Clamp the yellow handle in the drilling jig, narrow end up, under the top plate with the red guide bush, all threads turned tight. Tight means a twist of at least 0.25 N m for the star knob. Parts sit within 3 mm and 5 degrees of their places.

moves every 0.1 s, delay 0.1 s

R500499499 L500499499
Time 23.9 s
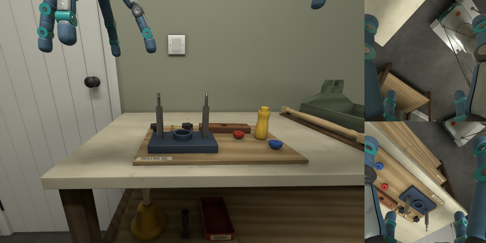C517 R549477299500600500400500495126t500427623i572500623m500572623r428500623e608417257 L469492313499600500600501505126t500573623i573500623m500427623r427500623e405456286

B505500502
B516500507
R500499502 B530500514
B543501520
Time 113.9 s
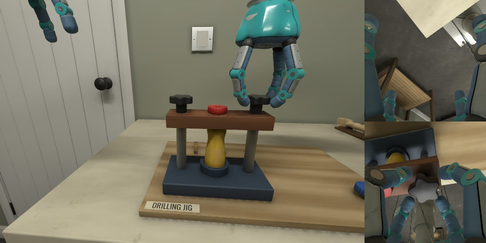C517 R530511315500600500559500419045t500471623i529500624m500529623r470500623e591434284 L445487306499600500600501505126t500573623i573500623m500427623r427500623e384452274

R500498499500442500500
R500499498499442500500e505511504
R500499499499442500500
R500499499499442500500
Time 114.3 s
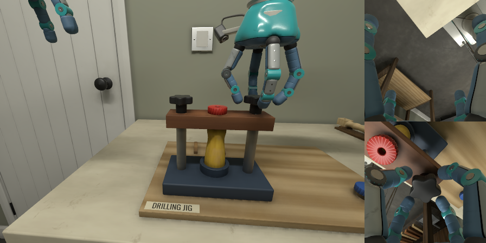C517 R530511315500600500600500494045t500470623i529500624m500529623r470500623e593439285 L445487306499600500600501505126t500573623i573500623m500427623r427500623e384452274

R500499499500442501500e504509503
R500499499500442501500
R500498499499442500500
R500499499499442499500
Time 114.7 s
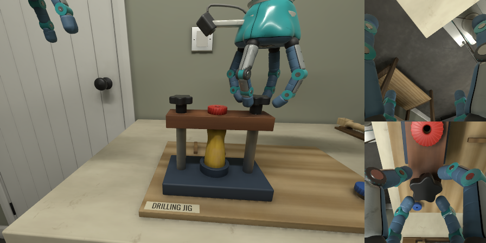C517 R530511315499600500568500573045t500470623i529500624m500529623r470500623e595443287 L445487306499600500600501505126t500573623i573500623m500427623r427500623e384452274

R500499499500442500500e502507502
R500499499499441500500
R500498499499442500500
R500499499499443500500t500504500i495500499m500495499r503500500e502508502
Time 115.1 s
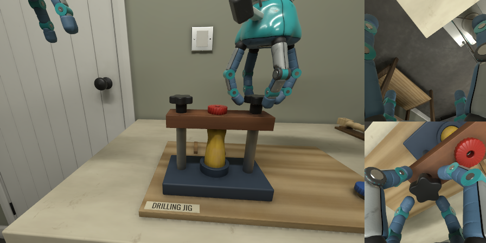C517 R530511315500600500486500599045t500470623i529500624m500529623r470500623e596447288 L445487306499600500600501505126t500573623i573500623m500427623r427500623e384452274

R500499499500442500500i494500499m500495500r504500500
R500498499500446501500t500504500m500495500r504500500
R500499499499466500500t500504500i495500500m500496500r504500500
R501499499500488500500t500504500i501500500m500495500r504500500
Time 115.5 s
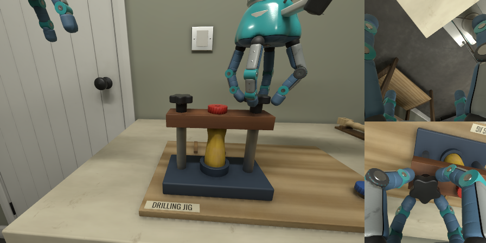C517 R530511315500600500416500555038t500474623i525500623m500525623r473500623e597451289 L445486306499600500600501505126t500573623i573500623m500427623r427500623e384452274

Rt500504500m500499500r504500500
Rt500499500r504500500
R500499498500505500500t500499500i499500500m500500499r504500500
R499499499500525500500t500504498i494500498m500492497r505500498e498494499
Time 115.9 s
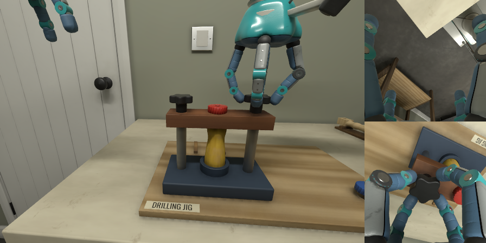C517 R530511315500600500411500546035t500477623i526500623m500526624r477500623e597452289 L445486306499600500600501505126t500573623i573500623m500427623r427500623e384452274

R500499499500547499500t500515494i480500491m500478490r518500491
R500498499501557499500t500522489i470500484m500470484r528500483
R500498499501559500500t500522488i469500482m500470482r529500482
R500498499501559500500m500471483r528500483e497489497
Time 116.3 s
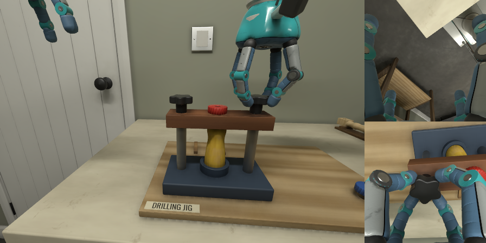C517 R530512315501600500452500588031t500478623i525500622m500522622r479500622e596449289 L445487306499600500600501505126t500573623i573500623m500427623r427500623e384452274

R500497499501560500500r527500484
R500497499501559500500
R500497499501559500500
R500497499501559500500e496488496
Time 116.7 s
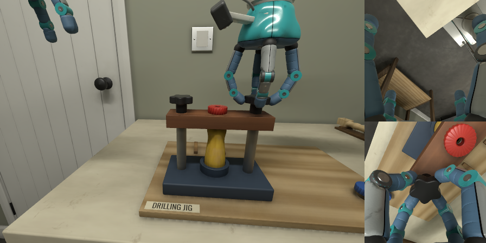C517 R530512315500600500538500592030t500478622i525500622m500522622r480500622e596445288 L445487306499600500600501505126t500573623i573500623m500427623r427500623e384452274

R500497499501559500500t500523487i468500481m500470482r529500482
R501497499501560500500t500522488i469500482m500471483r527500483
R501497500501560499500r527499484e495488496
R501497500501559499500t500523488i468499481m500470482r528499483
